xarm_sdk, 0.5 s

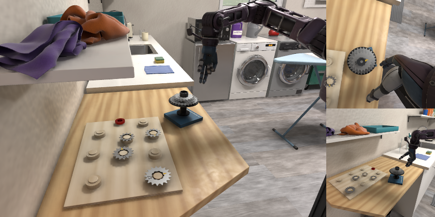R 474 -214 1079, 24 66 -71, -23 -67 -71, 78, tips 12 -6 104, 20 85 105, 6 84 105, -9 34 56, -18 33 50. Base. Camera 554 612 1335, 7 -90 -44, -100 -8 0
arm.set_servo_cartesian([474.2, -213.8, 1078.7, -135.1, -0.5, -19.3])
arm.set_gripper_position(827)
arm.move_thumb(12.5, -6.4, 104.4)
arm.move_index(19.6, 84.9, 105.3)
arm.move_middle(5.8, 84.4, 105.4)
arm.move_ring(-8.6, 33.5, 55.7)
arm.move_little(-18.1, 32.8, 49.7)
base.move(0.0, 0.0, 0.0)

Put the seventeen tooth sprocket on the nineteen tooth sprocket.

arm.set_servo_cartesian([477.8, -195.2, 1078.7, -131.5, 2.7, -21.3])
arm.set_gripper_position(825)
arm.move_thumb(12.5, -6.5, 104.4)
arm.move_index(19.5, 84.9, 105.3)
arm.move_middle(5.8, 84.6, 105.4)
arm.move_ring(-8.6, 33.6, 55.3)
arm.move_little(-17.8, 32.7, 49.3)
base.move(-0.1, 0.1, 0.0)
